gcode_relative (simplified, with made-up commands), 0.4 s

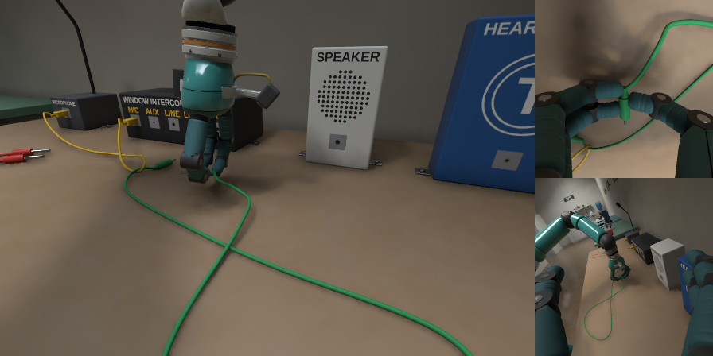R 482 -215 343, 19 98 -7, 94 -20 -29, 126, tips 0 -75 146, 12 74 147, -12 74 147. L 456 239 26, -4 11 -99, -96 -27 1, 4, tips 0 12 129, 12 -9 130, -12 -9 131. Base. Head 23 24. Camera 187 36 170, 84 35 -41, 39 -92 0

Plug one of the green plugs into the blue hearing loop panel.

T2 G91 G1 X2.2 Y-11.1 Z10.8 A-2.0 B-1.7 C-2.0 S0.0
T2 M100 (thumb) 0.0 -7.8 -6.0
T2 M100 (index) 0.0 6.5 -4.0
T2 M100 (middle) 0.0 6.5 -4.2
